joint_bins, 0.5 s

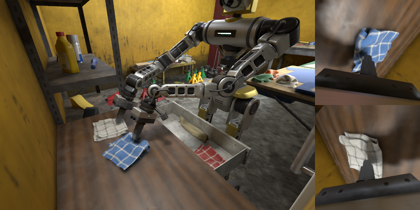R joints 53 11 -53 52 29 -61 -57, 654 -128 861, 50 1 -86, -86 -2 -50, 0. L joints 46 -11 -28 47 -5 -67 -43, 635 38 862, 51 6 -86, 83 25 50, 0. Torso joints 483. Base. Camera 809 517 1269, -45 -76 -46, -85 52 -2

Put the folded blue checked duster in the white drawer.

133 114 128 92 130 149 118 0 140 123 129 91 128 153 131 0 128 128 128 128
